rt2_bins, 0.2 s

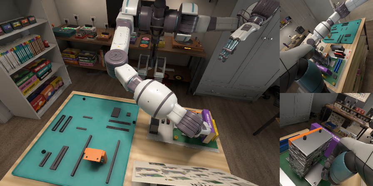R 680 285 59, -19 -3 -98, -29 96 2, 0, tips 22 46 153, 23 78 155, 8 54 89. L 330 429 385, 0 0 -100, -77 64 0, 119, tips 21 12 152, 34 -127 155, 9 -129 155. Base. Camera 1107 16 694, -74 -7 -67, -15 99 7

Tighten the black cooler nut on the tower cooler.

0 128 127 128 128 128 128 255 128 128 128 128 128 128 128 128 127 128 128 128 128 128 128 0 128 128 128 128 128 128 128 128 128 128 128 128
